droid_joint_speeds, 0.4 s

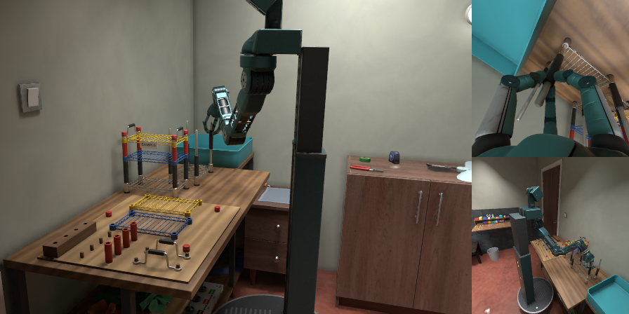R joints 64 38 97 -12 -83 -148, 328 -520 222, 27 -21 -94, 10 98 -18, 17, tips 0 -18 152, 14 8 152, -14 8 153. Torso joints 661. Base. Camera 17 1510 603, 9 -97 -24, -100 -9 2

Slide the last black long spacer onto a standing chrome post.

[0.16, -0.55, 0.25, 0.29, 0.85, 0.24, 0.97, 0.000, -0.002, 0.001, 0.004, 0.004, 0.003, -0.002, 0.002, 0.001, 0.000, 0.000, 0.000, 0.000]
